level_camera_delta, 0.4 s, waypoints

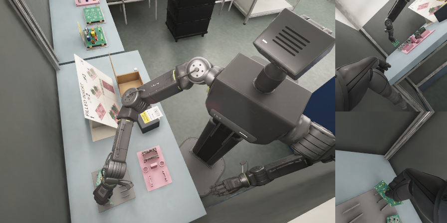R -204 882 67, -2 100 -2, -61 -2 -79, 0, tips 13 34 104, 17 44 105, 3 44 105, -10 40 103, -23 41 92. L 312 935 128, -45 88 -11, 84 47 28, 81, tips 13 10 103, 18 -89 104, 3 -90 105, -11 -90 102, -24 -88 86. Base. Camera 1839, 6 86 51, 100 -7 0

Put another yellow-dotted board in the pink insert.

R563487527499443501500t499511496i500492497m500498499r500499499 L500500500500500500500 B500500500
